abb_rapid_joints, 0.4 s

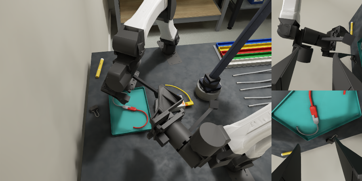R joints 49 33 63 83 113 80, 350 -8 109, 30 -25 -92, 53 85 -6, 75. L joints 0 -25 162 -61 23 104, 273 126 243, 37 -92 10, 3 -9 -100, 75. Camera 413 436 700, -13 -60 -79, -96 26 -4
T_ROB_R: MoveAbsJ [48.8,33.3,63.3,82.7,113.0,79.8], vmax, fine, tool0;
T_ROB_R: g_MoveTo 75.0;
T_ROB_L: MoveAbsJ [0.2,-25.5,161.8,-61.1,22.7,104.0], vmax, fine, tool0;
T_ROB_L: g_MoveTo 74.5;

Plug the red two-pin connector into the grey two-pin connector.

T_ROB_R: MoveAbsJ [48.9,33.3,61.4,84.4,113.0,79.9], vmax, fine, tool0;
